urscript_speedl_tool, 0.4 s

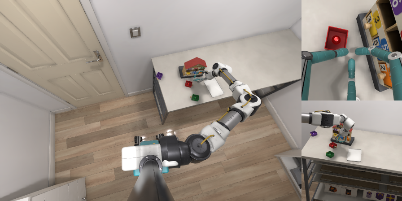R 411 1077 631, -44 86 26, 56 4 83, 16, tips 0 -15 200, 13 7 199, -12 7 199. Base. Camera 1153, -1 93 36, 100 1 0

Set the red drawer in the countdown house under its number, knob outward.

speedl(in_tool([-0.004, -0.008, 0.030, 0.22, 0.12, -0.49]), a=5)
rq_move(232)
set_thumb([0.000, 0.000, 0.000])
set_index([0.000, 0.000, 0.000])
set_middle([0.000, 0.000, 0.000])
set_base([0.000, 0.000, 0.000])
